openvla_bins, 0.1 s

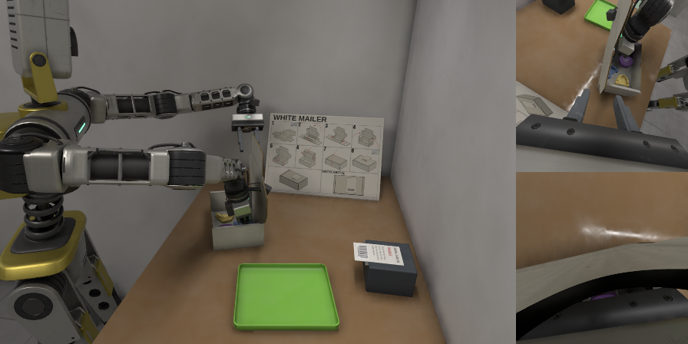R -27 180 1125, 23 87 43, 15 40 -90, 53. L -30 -83 1280, 8 95 -30, -99 4 -16, 43. Base. Camera 641, -1 -91 -41

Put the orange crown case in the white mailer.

128 125 127 128 128 128 134 128 128 128 128 128 128 100 128 128 128
